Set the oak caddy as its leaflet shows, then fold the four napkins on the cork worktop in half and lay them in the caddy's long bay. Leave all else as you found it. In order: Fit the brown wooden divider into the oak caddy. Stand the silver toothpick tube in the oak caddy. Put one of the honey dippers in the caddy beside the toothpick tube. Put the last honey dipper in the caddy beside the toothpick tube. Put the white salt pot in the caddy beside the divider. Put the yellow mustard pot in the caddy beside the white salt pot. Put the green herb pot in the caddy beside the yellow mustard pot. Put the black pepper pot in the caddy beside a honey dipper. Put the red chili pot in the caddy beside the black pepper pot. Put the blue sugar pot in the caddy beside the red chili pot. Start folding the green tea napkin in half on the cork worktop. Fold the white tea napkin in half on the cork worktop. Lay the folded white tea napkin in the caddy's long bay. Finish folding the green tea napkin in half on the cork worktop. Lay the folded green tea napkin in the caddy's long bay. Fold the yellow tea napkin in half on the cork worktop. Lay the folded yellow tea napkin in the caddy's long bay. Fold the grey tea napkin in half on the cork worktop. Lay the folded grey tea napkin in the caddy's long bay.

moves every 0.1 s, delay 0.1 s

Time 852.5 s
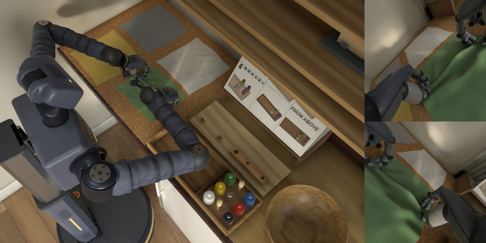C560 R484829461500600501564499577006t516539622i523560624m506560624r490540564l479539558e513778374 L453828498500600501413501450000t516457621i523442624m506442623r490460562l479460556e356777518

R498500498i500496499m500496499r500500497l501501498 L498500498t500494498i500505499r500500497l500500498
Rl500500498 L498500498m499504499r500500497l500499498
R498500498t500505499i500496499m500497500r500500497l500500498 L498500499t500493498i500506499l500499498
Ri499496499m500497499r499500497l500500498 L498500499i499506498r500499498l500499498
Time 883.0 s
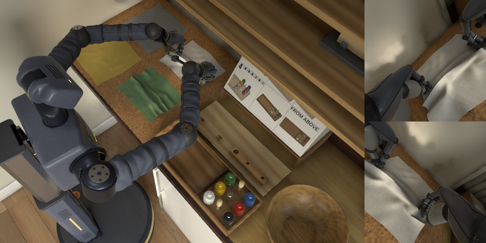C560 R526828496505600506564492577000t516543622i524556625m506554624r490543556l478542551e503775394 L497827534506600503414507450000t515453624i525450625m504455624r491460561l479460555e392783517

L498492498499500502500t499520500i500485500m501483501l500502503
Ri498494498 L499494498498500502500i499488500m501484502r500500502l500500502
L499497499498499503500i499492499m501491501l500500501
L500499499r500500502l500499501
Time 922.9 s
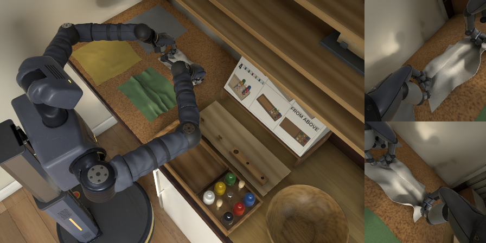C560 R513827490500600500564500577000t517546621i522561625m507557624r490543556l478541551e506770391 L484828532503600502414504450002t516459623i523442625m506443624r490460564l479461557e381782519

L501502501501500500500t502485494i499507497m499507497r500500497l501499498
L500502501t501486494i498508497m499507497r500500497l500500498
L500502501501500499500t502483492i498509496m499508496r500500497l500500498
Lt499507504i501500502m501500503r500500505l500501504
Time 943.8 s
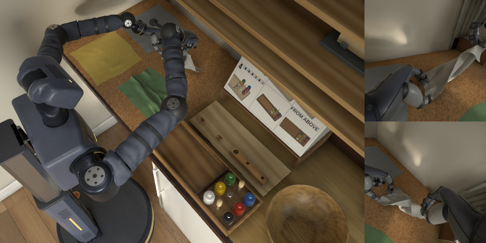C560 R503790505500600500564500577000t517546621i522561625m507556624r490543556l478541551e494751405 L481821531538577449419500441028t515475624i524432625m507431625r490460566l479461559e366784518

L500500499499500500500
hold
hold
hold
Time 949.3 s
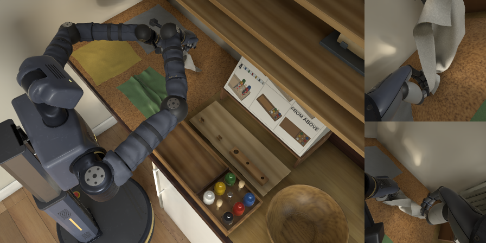C560 R503790505500600500564500577000t517546621i522561625m507556624r490543556l478541551e494751405 L485829530502600501414502450000t516456621i523441624m506442623r490458557l478459552e381781519

Lt500495498i500505498m500504499r500499499
L501501501t500495499i500504499
L501501501t500492497i499506498m500504498
L501501501m499504499
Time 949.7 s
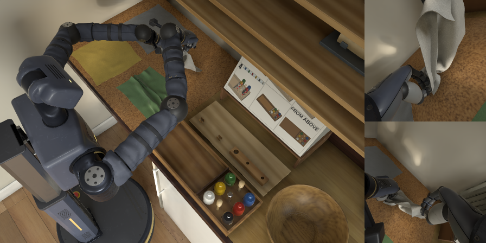C560 R503790505500600500564500577000t517546621i522561625m507556624r490543556l478541551e494751405 L485829530502600502414503450000t516456621i523443624m506444623r490457556l478458551e381781519

L501501501500500499500t501487494i499508497m499507497
L501501502
L501501502t503479489i498512495m500510495
L501501501501500500500t503479489i497513495
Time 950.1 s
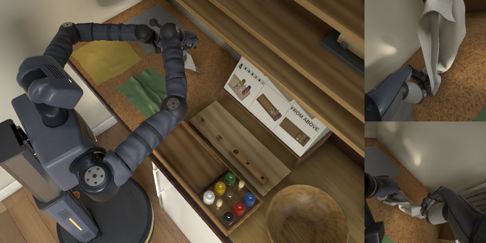C560 R503790505500600500564500577000t517546621i522561625m507556624r490543556l478541551e494751405 L485829531503600501414504450000t516455621i524443624m506446623r490457556l478458551e381781519

L501501501t503478489m499510495
L501501501500500499500t503477488i497514495m499510495
L501501501500500499500m499511495
L501501502t503476488i498515494l500500499
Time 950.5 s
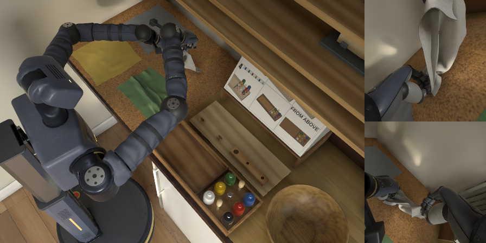C560 R503790505500600500564500577000t517546621i522561625m507556624r490543556l478541551e494751405 L486829531504600502414505450000t516455621i523444624m507446623r490457556l478458551e381781519

L501502501501500499500m498511494
L501502501t503475487i497515494m498512494
L501501501
hold
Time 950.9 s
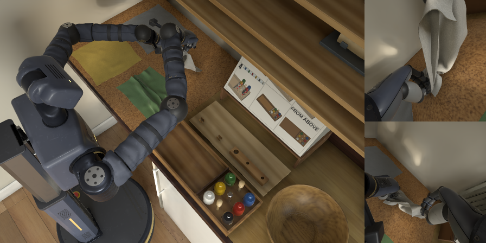C560 R503790505500600500564500577000t517546621i522561625m507556624r490543556l478541551e494751405 L486829531505600503414506450000t516454621i524443625m503448623r490457556l478458551e381782519

L501502502i497516493
L501502501
hold
L501502500500500499500
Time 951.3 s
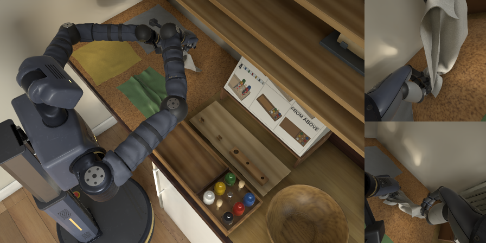C560 R503790505500600500564500577000t517546621i522561625m507556624r490543556l478541551e494751405 L486829532505600503414506450000t516454621i525444625m503448623r490457556l478458551e381782519

hold
hold
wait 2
R502500499 L500500500
R503500498 L500499500500500501500
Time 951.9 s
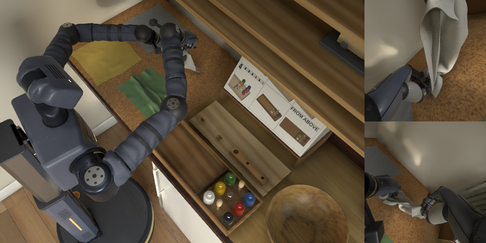C560 R503790505500600500564500577000t517546621i522561625m507556624r490543556l478541551e494751405 L486829532507600503414507450000t516454621i525444625m503448623r490457556l478458551e381782519

R504500496 L501496500
R505500494 L501492500500500501500
R506500492 L500489500t503476487
R507500490e508493491 L499489499499500501500
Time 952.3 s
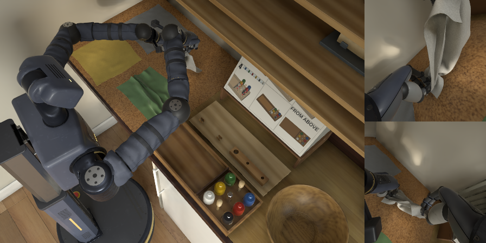C560 R506790502500600500564500577000t517546621i522561625m507556624r490543556l478541551e497751403 L486826532505600503414506450000t516453621i525444625m503448623r490457556l478458551e382781519

R507500490e508493491 L499488499
R507499491 L500488500500500501500
R507500491 L500488500i495516493
R508500491 L500487499499500501500
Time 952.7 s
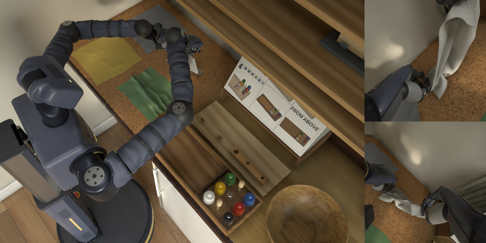C560 R509790498500600500564500577000t517546621i522561625m507556624r490543556l478541551e500749399 L486821531504600502413504450000t516453621i524443625m503448623r490457556l478458551e382779519

R508500490 L499484499
R508499490 L499483499499500502500i498518493
R508499490 L499482499
R508499490 L499481499
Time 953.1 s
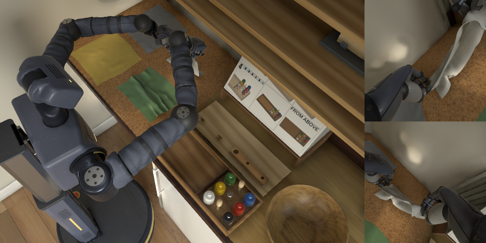C560 R512790494500600500564500577000t517546621i522561625m507556624r490543556l478541551e503749394 L486814531502600501413502450000t517453621i526444625m503449623r490457556l478458551e383776520

R507499491 L499480499499500501500t502476487m502511494
R506499492 L498479500e503488502
R505497494 L499479499500500501500
R504495495 L498478499500500501500
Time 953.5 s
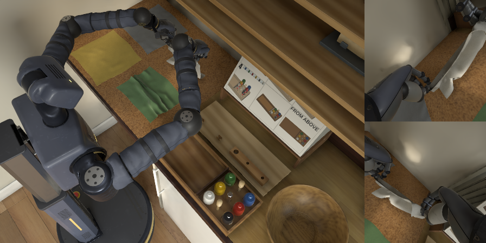C560 R515790491500600500564500577000t517546621i522561625m507556625r490543556l478541551e506749391 L485805531501600500413501450000t517452621i527444625m502449623r490457556l478458551e384772521

R503494496 L498478499t502476487
R502495497 L498477499
R502494498 L499477499
R502494498 L499477499
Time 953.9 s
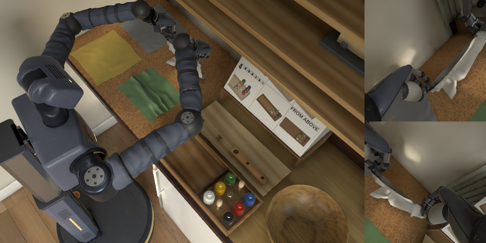C560 R516788490500600500564500577000t518546621i522561625m507557625r490543556l478541551e506748390 L485796530500600500413500450000t517451621i528444626m502450623r490457556l478458551e385770521

R502493498t502525487 L499477499
R501491498 L498477499
R501488498 L498477499
R501486499i499481493 L498477499
